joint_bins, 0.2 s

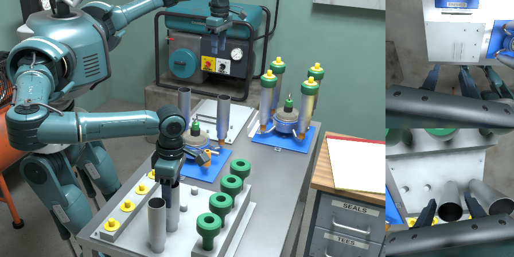R joints 93 69 -96 96 -89 86 -149, 456 -390 114, 1 1 -100, -6 -100 -1, 62. L joints 112 50 -94 92 105 -101 19, 479 271 272, 1 -1 -100, -40 -92 0, 42. Torso joints 448. Base. Camera 650 -1209 783, -15 86 -49, 98 18 2

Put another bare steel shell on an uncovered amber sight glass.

128 128 128 128 127 128 130 144 128 128 128 128 128 128 128 98 128 128 128 128
